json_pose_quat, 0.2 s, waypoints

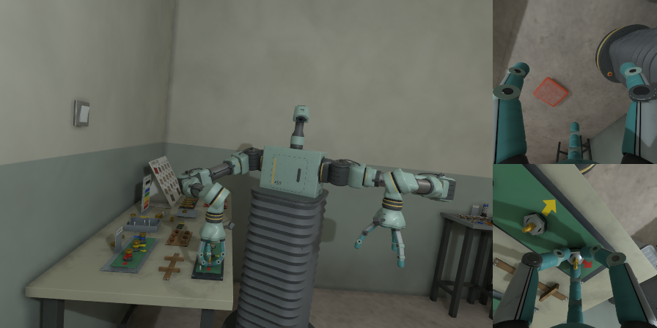R 522 -118 29, 0 0 -100, 73 69 0, 18, tips 0 -16 146, 16 9 145, -14 9 145. L 301 423 150, 0 0 -100, 7 -100 0, 142, tips 0 82 147, 71 -41 147, -71 -41 147. Base. Camera 1314 357 488, -90 -43 -11, -44 89 11
{"right": {"position": [0.522, -0.118, 0.029], "rotation": [0.000, -0.395, -0.919, 0.002], "gripper": 0.018, "thumb": [0.000, -0.016, 0.146], "index": [0.016, 0.009, 0.145], "middle": [-0.014, 0.009, 0.145]}, "left": {"position": [0.301, 0.423, 0.150], "rotation": [0.002, 0.999, 0.036, 0.001], "gripper": 0.142, "thumb": [0.000, 0.082, 0.147], "index": [0.071, -0.041, 0.147], "middle": [-0.071, -0.041, 0.147]}, "base": [0.000, 0.000, 0.000]}

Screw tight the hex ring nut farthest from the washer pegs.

{"right": {"position": [0.522, -0.117, 0.030], "rotation": [0.000, -0.391, -0.920, 0.002], "gripper": 0.023, "thumb": [0.000, -0.020, 0.146], "index": [0.019, 0.010, 0.145], "middle": [-0.017, 0.011, 0.146]}, "base": [0.000, 0.000, 0.001]}
